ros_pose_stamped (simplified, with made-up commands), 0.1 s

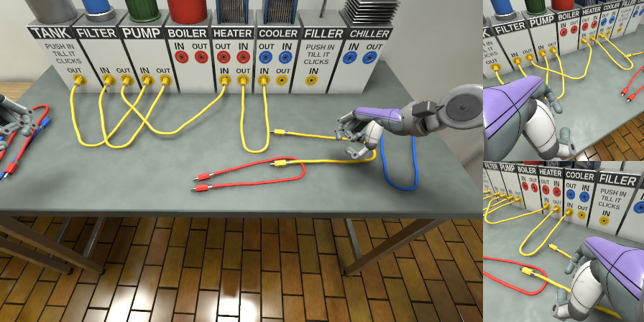R 494 -230 103, -17 47 -86, 97 21 -8, 16, tips 17 25 106, 17 69 108, 6 43 75, -10 40 66. L 424 402 191, -26 -41 -87, -96 18 21, 16, tips 17 -25 106, 17 -69 108, 6 -43 74, -10 -40 66. Base. Head 0 52. Camera 143 0 500, 62 0 -79, 0 -100 0
right_pose: {position: {x: 0.4942, y: -0.2300, z: 0.1031}, orientation: {x: -0.613, y: -0.746, z: -0.133, w: 0.226}}
right_gripper: {position: 0.0161}
right_thumb: {thumb_x: 0.0172, thumb_y: 0.0251, thumb_z: 0.1060}
right_index: {index_x: 0.0170, index_y: 0.0690, index_z: 0.1079}
right_middle: {middle_x: 0.0064, middle_y: 0.0433, middle_z: 0.0746}
right_ring: {ring_x: -0.0100, ring_y: 0.0401, ring_z: 0.0661}
left_pose: {position: {x: 0.4245, y: 0.4022, z: 0.1914}, orientation: {x: 0.637, y: -0.728, z: 0.071, w: 0.243}}
left_gripper: {position: 0.0158}
left_thumb: {thumb_x: 0.0170, thumb_y: -0.0251, thumb_z: 0.1060}
left_index: {index_x: 0.0170, index_y: -0.0686, index_z: 0.1080}
left_middle: {middle_x: 0.0060, middle_y: -0.0433, middle_z: 0.0741}
left_ring: {ring_x: -0.0103, ring_y: -0.0401, ring_z: 0.0661}
base: {forward: 0.0000, left: 0.0000, turn_left: 0.000}
head: {pan: 0.000, tilt: 0.906}

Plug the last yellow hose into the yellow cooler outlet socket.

right_pose: {position: {x: 0.5150, y: -0.1801, z: 0.0709}, orientation: {x: -0.605, y: -0.748, z: -0.160, w: 0.218}}
right_gripper: {position: 0.0164}
right_thumb: {thumb_x: 0.0172, thumb_y: 0.0250, thumb_z: 0.1060}
right_middle: {middle_x: 0.0065, middle_y: 0.0433, middle_z: 0.0738}
right_ring: {ring_x: -0.0100, ring_y: 0.0401, ring_z: 0.0662}
left_pose: {position: {x: 0.4245, y: 0.4022, z: 0.1914}, orientation: {x: 0.637, y: -0.728, z: 0.072, w: 0.244}}
left_thumb: {thumb_x: 0.0171, thumb_y: -0.0252, thumb_z: 0.1059}
left_index: {index_x: 0.0169, index_y: -0.0684, index_z: 0.1080}
left_middle: {middle_x: 0.0057, middle_y: -0.0435, middle_z: 0.0738}
left_ring: {ring_x: -0.0103, ring_y: -0.0401, ring_z: 0.0662}
base: {forward: 0.0000, left: -0.0001, turn_left: 0.000}
head: {pan: 0.002, tilt: 0.906}
